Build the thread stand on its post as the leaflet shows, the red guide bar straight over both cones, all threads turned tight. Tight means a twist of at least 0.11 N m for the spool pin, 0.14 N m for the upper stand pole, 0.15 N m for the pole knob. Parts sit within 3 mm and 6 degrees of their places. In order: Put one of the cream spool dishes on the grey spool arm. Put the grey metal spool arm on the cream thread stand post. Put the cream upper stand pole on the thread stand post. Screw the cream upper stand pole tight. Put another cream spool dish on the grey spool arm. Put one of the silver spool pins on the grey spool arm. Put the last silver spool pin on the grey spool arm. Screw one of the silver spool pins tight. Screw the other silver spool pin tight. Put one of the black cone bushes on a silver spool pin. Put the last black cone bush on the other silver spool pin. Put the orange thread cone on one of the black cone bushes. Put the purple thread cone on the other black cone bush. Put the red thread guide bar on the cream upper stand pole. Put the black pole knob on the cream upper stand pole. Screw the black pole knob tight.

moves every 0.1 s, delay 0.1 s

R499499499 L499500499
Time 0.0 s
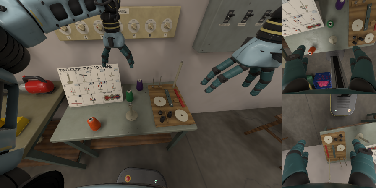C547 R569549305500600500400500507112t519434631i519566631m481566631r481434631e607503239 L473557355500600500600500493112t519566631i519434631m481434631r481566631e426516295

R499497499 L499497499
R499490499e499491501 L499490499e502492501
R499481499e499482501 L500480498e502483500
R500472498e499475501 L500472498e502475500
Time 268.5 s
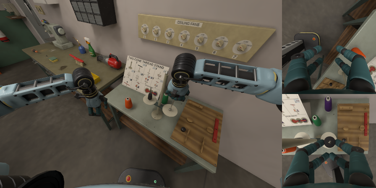C547 R546592334521593530583500444022t519483631i519521631m481507627r481494627e603541283 L445611322499600500507500600034t519525631i519475631m481475631r481525631e384551275

R501500499501500500500
hold
hold
R500504500
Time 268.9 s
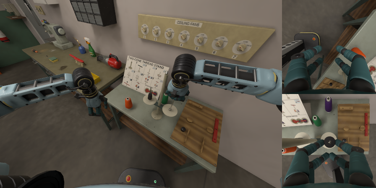C547 R546592334521593531583500444022t519483631i519521631m481507627r481494627e603542283 L445611322500600500507500600034t519525631i519475631m481475631r481525631e384551275

R499509501e497499502
R499518502e497504503
R499526501
R500536499
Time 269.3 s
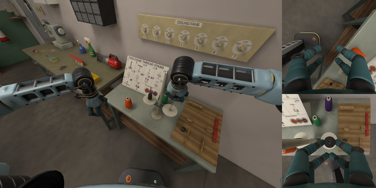C547 R545595335521593531583500444022t519483631i519521631m481507627r481494627e603542284 L445611322500600500507500600034t519525631i519475631m481475631r481525631e384551275

R500543499
R501548499t500510497i500480492
R501549500
R501542499
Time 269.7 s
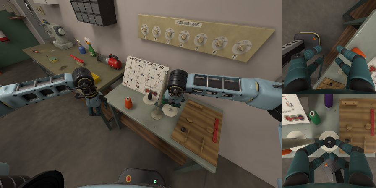C547 R545608335521593531583500444022t519483631i519521631m481507627r481494627e602548285 L445610322500600500507500600034t519525631i519475631m481475631r481525631e384551275

R501532499
R501521499
R501513500
R501507500
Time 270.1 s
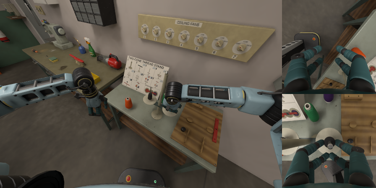C547 R545620335521593531583500444022t519482631i519521631m481507627r481494627e601553286 L445611322500600500507500600034t519525631i519475631m481475631r481525631e384551275

hold
hold
hold
Rt500508498i500485495m500497499r500502499 L506503505500509502500t500506500i500494500m500494500r500506500
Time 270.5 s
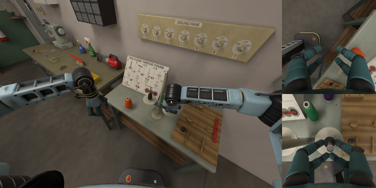C547 R545622335521593531583500444022t519482631i519520631m481507627r481494627e601554286 L445611322500600500507500600034t519525631i519475631m481475631r481525631e384551275

R500501500t500503500i500495499m500499500r500501500 L511506511501519503500t500515500i500485500m500485500r500515500
R500500500t500499500i500501500m500501500r500499500 L519511520502535506500m500485500
Rt500497500i500503500m500503500r500497500 L524515527503546508500
Rt500495499i500505499m500505500r500495500 L527517532505554509500i500495500
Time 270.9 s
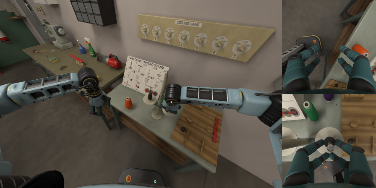C547 R545622335521592532583500444024t519481631i519522631m481507627r481493627e601554286 L447612326496600501526500597056t519536631i519465631m481465631r481535631e388552280

R499498498t500490499i500508499m500514502r500486502 L528518534507557508500e529502529
R494488490t500493500i500507500m500515503r500484503 L526518535509559506500
R488478480t500496500i500502500m500514503r500486503 L524518536510559505500
R487473468499501501500i500499500r500491502 L522518537511559503500
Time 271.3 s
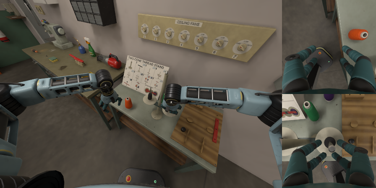C547 R544621334521593531583500444039t519473631i519528631m481517629r481483629e601553285 L456619337490599511579501561064t519540631i519460631m481460631r481539631e397553290

R492474461496503502500m500505501e506487495 L522519539512559501500
R514476462493508505500m500503501r500497501 L521519542513559499500e510508507
R537478466489512507500 L521519543512557498500
R555478470487514510500 L518521540511551497500
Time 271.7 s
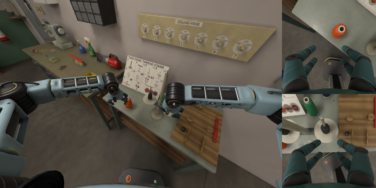C547 R543612323519594528581501441039t519473631i519528631m481526630r481474630e604549283 L464625351501597526600500496064t519540631i519460631m481460631r481540631e402555294

R562479471486515511500 L515522533509541496500
R564479471487515512500 L509517521507526497500
R562479472488515512500 L504508510504513498500
R553482476490513511500
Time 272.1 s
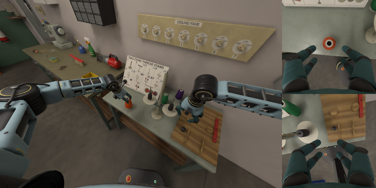C547 R561606313511599512570501428039t519473631i519528631m481527631r481473631e619548264 L469633363519594530585500447064t519540631i519460631m481460631r481540631e405559296

R541486481492511509500 L499500500501501499500
R525492489
R512496494497503502500
R503498498
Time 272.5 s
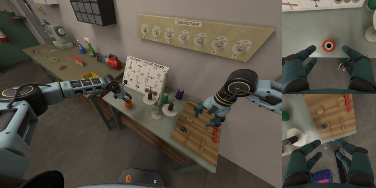C547 R577601306500600501560501420039t519473631i519528631m481527631r481473631e626549248 L470633365521593531583500444064t519540631i519460631m481460631r481540631e405560296

hold
hold
L500499498
L501504500
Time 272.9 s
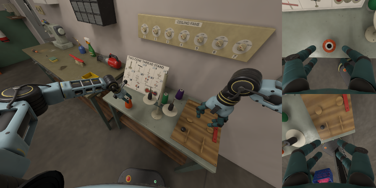C547 R578600306500600500559500419039t519473631i519528631m481527631r481473631e627549247 L470633364521593531583500444064t519540631i519460631m481460631r481540631e405560296

L502513503
L502524505
L501532503
L500533501
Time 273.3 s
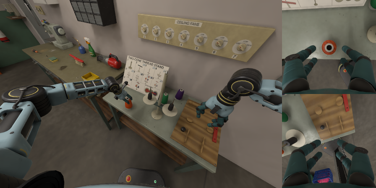C547 R578600306500600500559500419039t519473631i519528631m481527631r481473631e627549247 L470639366521593531583500444064t519540631i519460631m481460631r481540631e407562297

L500528499
L499519498
L500510498
hold
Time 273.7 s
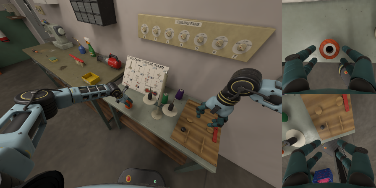C547 R578600306500600500559500419039t519473631i519528631m481527631r481473631e627549247 L470648366521593531583500444064t519540631i519460631m481460631r481540631e410566297

hold
hold
Lt500494500i500506500m500506500r500494500
Lt500488500i500512500m500512500r500488500
Lt500488500i500512500m500512500r500488500
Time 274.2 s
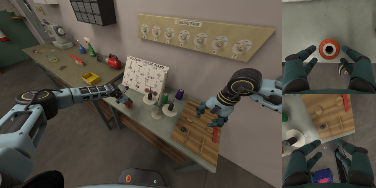C547 R578600306500600500559500419039t519473631i519528631m481527631r481473631e627549247 L471648366521593531583500444059t519537631i519462631m481462631r481538631e410567298

Lt500489500i500512500m500512500r500488500
Lt500499499i500503499m500503499r500497499
Lt500494498i500511498m500508498r500492498
Lt500489497i500519495m500513496r500487496
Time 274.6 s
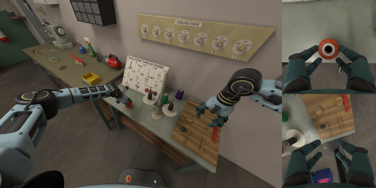C547 R578600306500600500559500419039t519473631i519528631m481527631r481473631e627549247 L471648366521593531583500444047t519531631i519468631m481473631r481527631e410567298

Lt500488497r500487496
L499497499t500484496i500523494m500514496r500486496
L500484499t500483496
L503469498m500506499
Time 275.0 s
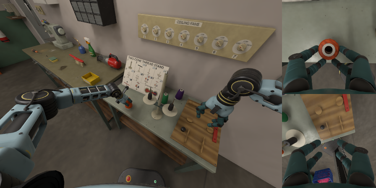C547 R578600306500600500559500419039t519473631i519528631m481527631r481473631e627549247 L470648366521593531583500444045t519530631i519469631m481487627r481513627e410567297

L510453497t500484497m500502500r500498500
L518445495
L524439494e503473505
L528437492e509472508
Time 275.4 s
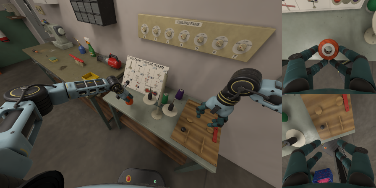C547 R578600306500600500559500419039t519473631i519528631m481527631r481473631e627549247 L474633365521593531583500444045t519529631i519469631m481490626r481509626e408562298

L529436492
L530435492
L530435492
L530435492
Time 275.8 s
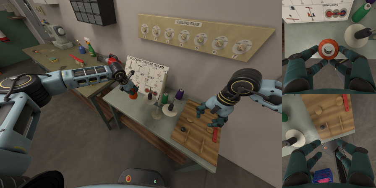C547 R578600306500600500559500419039t519473631i519528631m481527631r481473631e627549247 L484611363521593531583500444045t519529631i519469631m481490626r481509626e411552300

L530436491
L529436492
L529436492
L529438492
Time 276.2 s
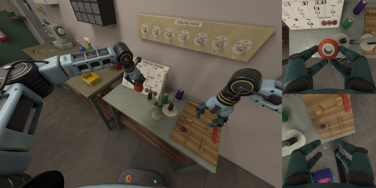C547 R578600306500600500559500419039t519473631i519528631m481527631r481473631e627549247 L494590361521593531583500444045t519529631i519469631m481490626r481509626e417543302

L531449491
L534465490
L534492490
L530514492
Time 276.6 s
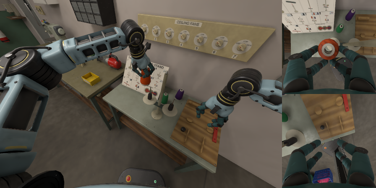C547 R578600306500600500559500419039t519473631i519528631m481527631r481473631e627549247 L506574358521593531583500444045t519529631i519469631m481490626r481509626e427536304

L520520494
hold
hold
hold
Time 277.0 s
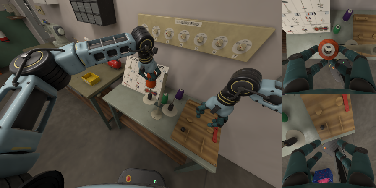C547 R577600306500600500559500419039t519473631i519528631m481527631r481473631e626549247 L512579356521593531583500444045t519529631i519469631m481490626r481509626e433537305

hold
hold
L500515499e500503501
L500531499
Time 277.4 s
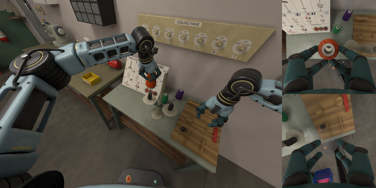C547 R578600306500600500559500419039t519473631i519528631m481527631r481473631e626549247 L513579356521593531583500444045t519529631i519469631m481490626r481509626e433537305

L499544499
L499546498
L499545498
L499542498
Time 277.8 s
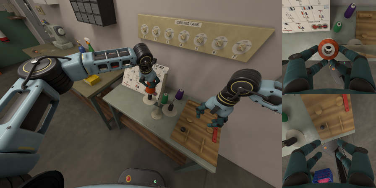C547 R578601306500600500559500419039t519473631i519528631m481527631r481473631e626549247 L513594356521593531583500444045t519529631i519469631m481490626r481509626e432541306

L499536498
L499531498
L499526499
L499523499
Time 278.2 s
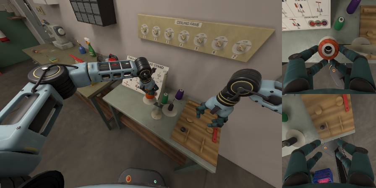C547 R578601306500600500559500419039t519473631i519528631m481527631r481473631e626549247 L513607356521593531583500444045t519529631i519469631m481490626r481509626e432547306

L498518499
L499511498
L498505498
hold
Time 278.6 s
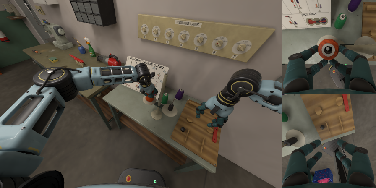C547 R578601306500600500559500419039t519473631i519528631m481527631r481473631e626549247 L513613356521593531583500444045t519529631i519469631m481490626r481509626e433551307

hold
L499500500
L500500501
hold
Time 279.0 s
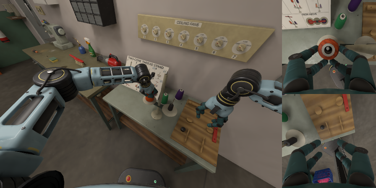C547 R578601306500600500559500419039t519473631i519528631m481527631r481473631e626549247 L513613357521593531583500444045t519529631i519469631m481490626r481509626e432551307

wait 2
L498500500t500489498i500518496
Lt500496499i500506499
Lt500501500i500499500m500499500r500501500
L499500499t500503500i500497500m500497500r500503500
L499499499t500504500i500495500m500494501r500506501
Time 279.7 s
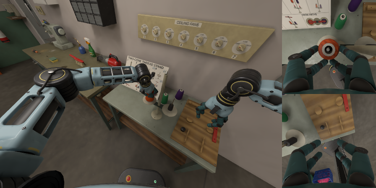C547 R578601306500600500559500419039t519473631i519528631m481527631r481473631e626550247 L513613357521593531583500444048t519531631i519468631m481490626r481510626e433551307

L499497499t500510500i500489500m500479504r500521504
L499488499t500510500i500493500m500478504r500522504
L498477497t500504500i500499500m500480503r500520503
L490469486t500498500r500512501
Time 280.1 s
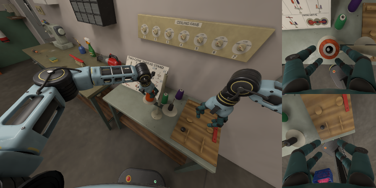C547 R578601306500600500559500419039t519473631i519528631m481527631r481473631e626549247 L513611357521593531583500444065t519541631i519460631m481472630r481527630e433551307

L482467474m500494501r500507501
L477473468m500497501
L479481470
L486490479m500499500
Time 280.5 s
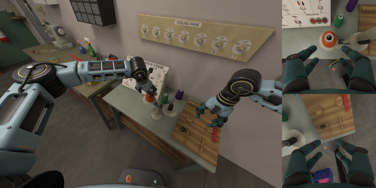C547 R578601306500600500559500419039t519473631i519528631m481527631r481473631e627549247 L508601349521592532583500444059t519538631i519462631m481464631r481536631e425545305

hold
L497499496
hold
hold
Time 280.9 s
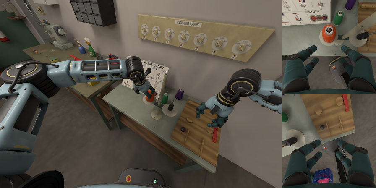C547 R578601306500600500559500419039t519473631i519528631m481527631r481473631e626549247 L505599346521593531583500444059t519537631i519462631m481463631r481537631e421544304

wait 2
R499499499 L499499499
R499494499e500495502 L499494499e501493500
R499486499e500486502 L499486499e501484500
R499477499e500477502 L499477499e501475500
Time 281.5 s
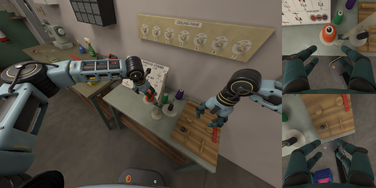C547 R578601306500600500559500419039t519473631i519528631m481527631r481473631e627549247 L505599346521593531583500444059t519537631i519462631m481463631r481537631e421544304

R499471499e500471502 L499471498e501471500
R499468499e500470502 L499468498e501470500
R499471499e500471502 L499471499e501472500
R499478499e500477502 L499478499e501479500
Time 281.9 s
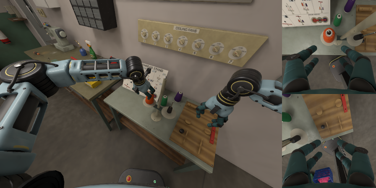C547 R578600306500600500559500419039t519473631i519528631m481527631r481473631e627549247 L505599345521593531583500444059t519537631i519462631m481463631r481537631e421543304

hold
L499495499
hold
hold
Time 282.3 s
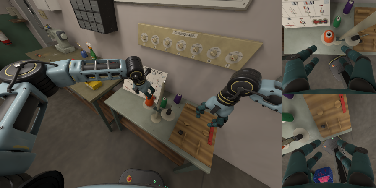C547 R578601306500600500559500419039t519473631i519528631m481527631r481473631e627549247 L505599345521593531583500444059t519537631i519462631m481463631r481537631e421543304

hold
B501500500
B508502500
B521506500
B533510500
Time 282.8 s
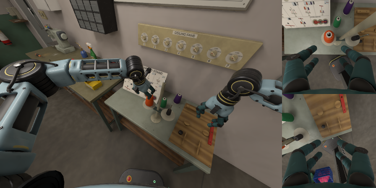C547 R578600306500600500559501419039t519473631i519528631m481527631r481473631e626549248 L505598346521593531583500444059t519537631i519462631m481463631r481537631e421543305

B541512500
B543512499
B540511499
B530509500
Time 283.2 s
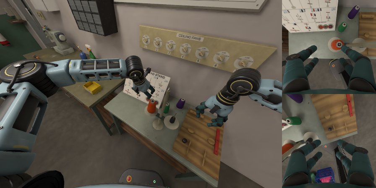C547 R578600306500600500559500419039t519473631i519528631m481527631r481473631e627549247 L505599346521593531583500444059t519537631i519462631m481463631r481537631e422543303

B517505500
hold
hold
hold
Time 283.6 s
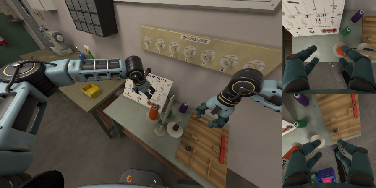C548 R578600305500600500559500419039t519473631i519528631m481527631r481473631e627549244 L506599344521593531583500444059t519537631i519462631m481463631r481537631e421543302

hold
hold
hold
hold
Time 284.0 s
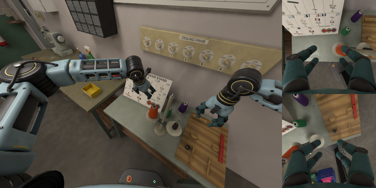C547 R578600306500600500559500419039t519473631i519528631m481527631r481473631e626549247 L505599346521593531583500444059t519537631i519462631m481463631r481537631e421543304

hold
hold
hold
hold
